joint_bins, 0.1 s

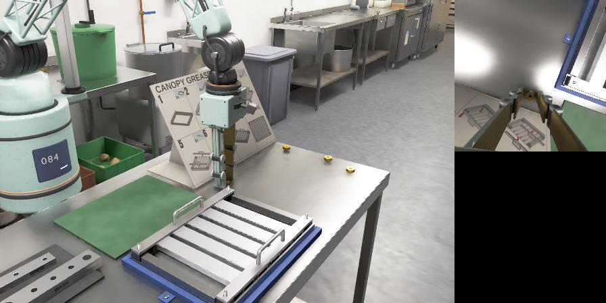R joints -13 42 111 0 27 1, 732 161 896, 0 0 -100, 22 -98 0, 40. Torso joints 153. Base. Camera 1357 -640 1422, -56 73 -41, 79 61 0

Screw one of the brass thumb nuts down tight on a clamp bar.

128 128 128 128 128 128 24 128 128 128 128
